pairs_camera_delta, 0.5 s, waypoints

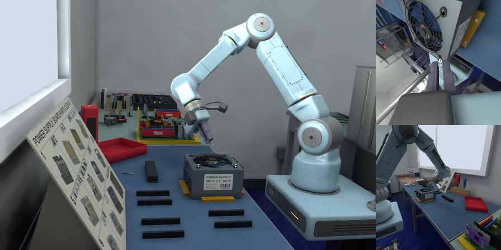R 64 38 1141, 38 85 -37, -39 51 77, 8. Base. Camera 411, 6 -98 -21

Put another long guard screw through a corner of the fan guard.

position x=+17 y=-3 z=-5 rotation rx=-7.4 ry=-14.5 rz=+14.6 grip=-2 | base forward=+0 left=+0 turn_left=+0.0
